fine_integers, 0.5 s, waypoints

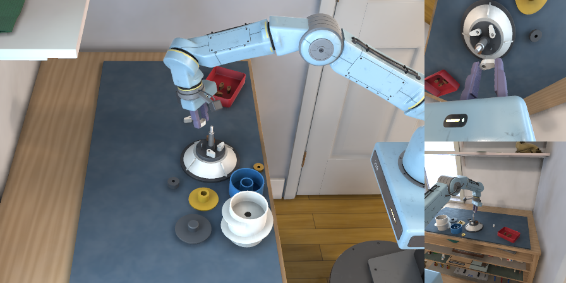R 691 -66 163, -20 14 -97, 61 79 -1, 25. Base. Camera 732 1052 1158, -5 -72 -69, -100 4 4
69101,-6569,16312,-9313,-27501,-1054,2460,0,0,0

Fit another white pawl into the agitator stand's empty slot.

69311,-6500,10001,-9316,-27516,-1090,0,-7,3,0
